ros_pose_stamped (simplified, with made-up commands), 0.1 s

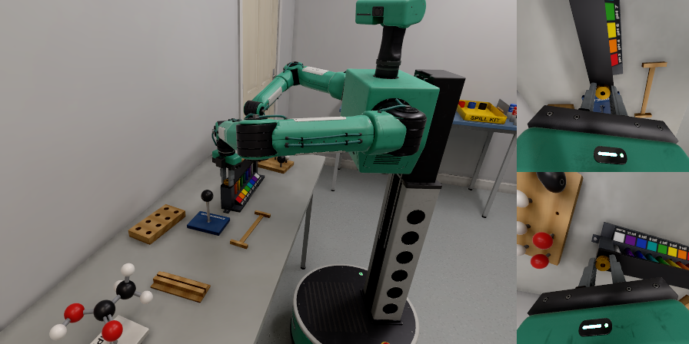R 498 -280 124, 1 -1 -100, -14 99 -1, 25. L 586 -2 122, 1 0 -100, -81 59 0, 25. Base. Camera 447 1095 722, 2 -89 -45, -100 -3 2
right_pose: {position: {x: 0.4984, y: -0.2803, z: 0.1237}, orientation: {x: -0.069, y: 0.998, z: -0.006, w: 0.005}}
right_gripper: {position: 0.0255}
left_pose: {position: {x: 0.5858, y: -0.0019, z: 0.1225}, orientation: {x: -0.452, y: 0.892, z: -0.001, w: 0.003}}
left_gripper: {position: 0.0255}
base: {forward: 0.0000, left: 0.0000, turn_left: 0.000}

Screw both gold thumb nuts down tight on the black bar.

right_pose: {position: {x: 0.4998, y: -0.2797, z: 0.1236}, orientation: {x: 0.191, y: 0.981, z: -0.004, w: 0.007}}
right_gripper: {position: 0.0215}
left_pose: {position: {x: 0.5865, y: -0.0006, z: 0.1226}, orientation: {x: -0.205, y: 0.979, z: 0.000, w: 0.004}}
left_gripper: {position: 0.0215}
